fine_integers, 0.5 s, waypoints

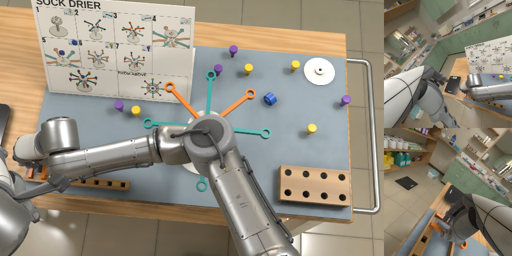R 747 -59 74, 0 0 -100, 71 70 0, 17, tips 16 34 135, 25 67 136, 7 67 135, -11 68 131. L 559 -49 483, 0 0 -100, -100 0 0, 104, tips 9 10 133, 25 -112 135, 6 -113 135, -11 -113 131. Base. Camera 258 -165 1165, 27 -23 -94, -64 -77 1
74736,-5879,7406,12125,28945,-5,1703,1578,3403,13466,2467,6739,13559,661,6714,13545,-1149,6770,13117,55860,-4931,48301,-22216,22208,41,10370,877,991,13309,2492,-11246,13485,648,-11257,13531,-1139,-11321,13130,0,0,0

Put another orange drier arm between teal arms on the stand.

75038,-6104,4441,11578,29232,-13,1737,1564,3412,13465,2469,6777,13561,660,6717,13543,-1147,6773,13115,55909,-4882,48281,-22218,22210,21,10370,877,992,13309,2492,-11245,13485,648,-11257,13531,-1139,-11321,13130,-4,-8,-1
